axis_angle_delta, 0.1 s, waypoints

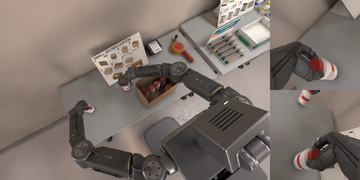R 593 97 116, -6 -8 -99, 57 81 -10, 32, tips 14 18 104, 18 60 105, 4 65 105, -11 60 102, -23 58 92. L 607 437 116, -10 1 -99, -99 9 10, 34, tips 13 -15 105, 18 -60 106, 4 -63 106, -11 -56 102, -24 -56 92. Base. Camera 202 167 1061, 31 -11 -95, -55 -83 -8

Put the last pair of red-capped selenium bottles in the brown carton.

right position: 0.0 -0.1 6.5; rotation: -0.63 -0.52 -0.58 0.2; gripper: 1.7; thumb: 0.0 3.0 -1.1; index: -0.1 -1.5 -0.4; middle: 0.0 -1.1 -0.3; ring: 0.1 -0.3 -0.1; little: 0.0 0.0 0.0
left position: -0.1 -0.1 6.6; rotation: -0.49 0.67 0.56 0.1; gripper: 1.9; thumb: 0.1 -2.5 -0.7; index: -0.1 1.5 -0.4; middle: 0.0 1.0 -0.3; ring: 0.0 0.3 -0.1; little: 0.0 0.0 0.0
base: 0.0 -0.1 0.0
